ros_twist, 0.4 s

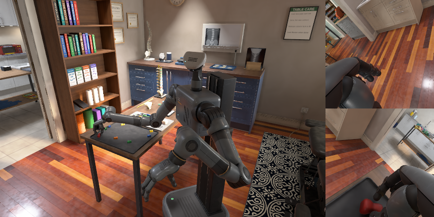R 643 -475 28, 5 -1 -100, 84 -54 5, 9, tips 17 29 123, 25 64 125, 6 44 74, -13 40 66. L 422 454 259, 0 0 -100, -100 0 0, 96, tips 17 13 122, 29 -106 123, 6 -107 125, -18 -107 121. Base. Camera 586 1006 833, -28 -87 -39, -95 31 -1

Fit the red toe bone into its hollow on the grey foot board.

right_twist: {linear: {x: 0.001, y: 0.001, z: -0.004}, angular: {x: 0.00, y: 0.00, z: 0.00}}
right_gripper: {position: 0.001}
right_thumb: {thumb_x: 0.000, thumb_y: 0.006, thumb_z: 0.000}
right_index: {index_x: -0.001, index_y: -0.015, index_z: 0.000}
right_middle: {middle_x: 0.000, middle_y: 0.000, middle_z: 0.000}
right_ring: {ring_x: 0.000, ring_y: 0.000, ring_z: 0.000}
left_twist: {linear: {x: 0.000, y: 0.000, z: 0.000}, angular: {x: 0.00, y: 0.00, z: 0.00}}
left_gripper: {position: 0.096}
left_thumb: {thumb_x: 0.000, thumb_y: 0.000, thumb_z: 0.000}
left_index: {index_x: 0.000, index_y: 0.000, index_z: 0.000}
left_middle: {middle_x: 0.000, middle_y: 0.000, middle_z: 0.000}
left_ring: {ring_x: 0.000, ring_y: 0.000, ring_z: 0.000}
cmd_vel: {linear: {x: 0.000, y: 0.000}, angular: {z: 0.000}}
